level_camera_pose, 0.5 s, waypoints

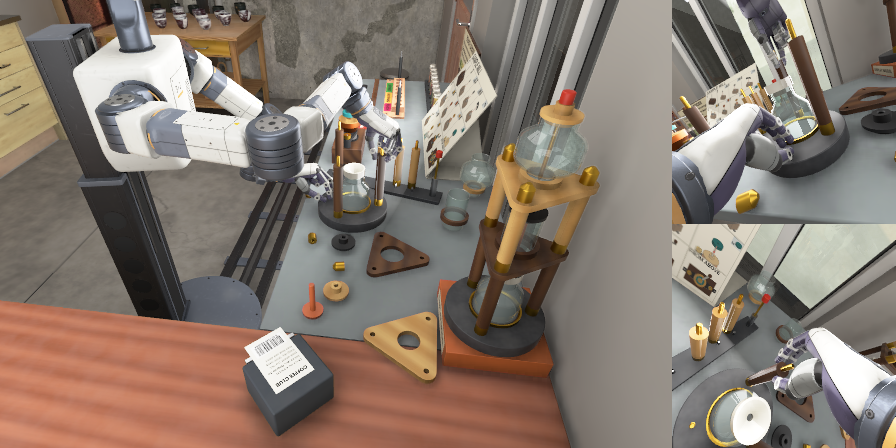R 120 521 972, 0 100 0, 99 0 -11, 17, tips 15 29 124, 24 62 126, 6 62 125, -10 43 56, -22 42 51. L -31 663 990, 61 77 -17, -79 58 -20, 3, tips 15 -38 124, 24 -56 126, 6 -56 125, -10 -40 66, -22 -39 60. Base. Camera 710, 0 61 79, 100 0 0
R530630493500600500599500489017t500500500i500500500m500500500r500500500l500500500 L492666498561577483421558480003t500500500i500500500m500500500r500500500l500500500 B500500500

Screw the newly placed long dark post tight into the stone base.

R530630493500600500555499416023t500496500i500504500m500504500 L492667498560578483420557480020t496517504i500500499r500500499
